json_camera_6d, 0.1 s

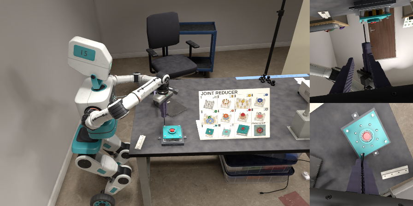R 56 73 1349, 6 81 58, -63 48 -61, 3. L 31 -14 1457, 3 58 -82, 100 -6 -1, 36. Base. Camera 990, -6 -82 -57
{"right": {"position": [0.056, 0.073, 1.349], "rotation": [0.773, 0.329, -0.543, -0.632, 0.479, -0.609], "gripper": 0.003}, "left": {"position": [0.031, -0.014, 1.457], "rotation": [0.059, 0.813, 0.579, 0.998, -0.063, -0.013], "gripper": 0.036}, "base": [0.000, 0.000, 0.000]}

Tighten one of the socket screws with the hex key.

{"right": {"position": [0.056, 0.075, 1.349], "rotation": [0.981, 0.062, -0.185, -0.187, 0.577, -0.795], "gripper": 0.000}, "left": {"position": [0.031, -0.014, 1.457], "rotation": [0.059, 0.813, 0.579, 0.998, -0.063, -0.013], "gripper": 0.036}, "base": [0.000, 0.000, 0.000]}
